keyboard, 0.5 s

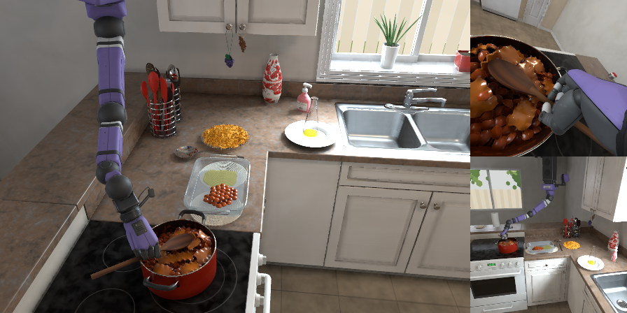R -257 921 840, 4 100 7, 57 4 -82, 0, tips 19 35 105, 19 57 103, 6 31 94, -9 32 96, -20 32 89. Base. Camera 1032, 0 55 83, 100 0 0

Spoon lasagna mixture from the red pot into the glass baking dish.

> z7 thumb -1 -5 -1 index -1 8 1 middle 0 4 -7 ring 1 -1 -14 little 0 -1 -17
